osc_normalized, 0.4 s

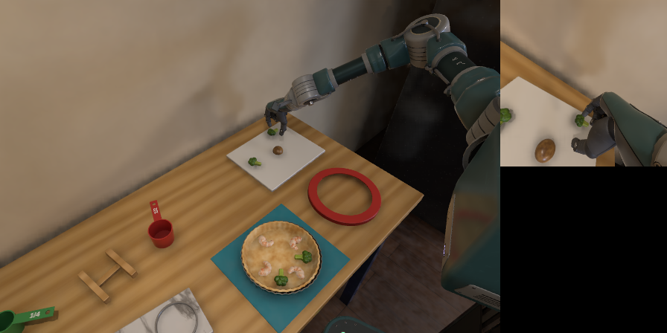R 587 -405 887, -1 1 -100, 90 -43 -2, 29, tips 15 16 125, 15 78 126, 6 43 75, -10 40 66, -22 40 59. Base. Camera 262 422 1603, 32 -62 -72, -89 -46 0

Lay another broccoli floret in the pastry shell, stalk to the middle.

[0.105, -0.166, -0.053, -0.006, -0.009, 0.071, 0.39, 0.000, 0.000, 0.000, 0.000, 0.000, 0.000, 0.000, 0.000, 0.000, 0.000, 0.000, 0.000, 0.000, 0.000, 0.000, 0.000, 0.000, 0.000]
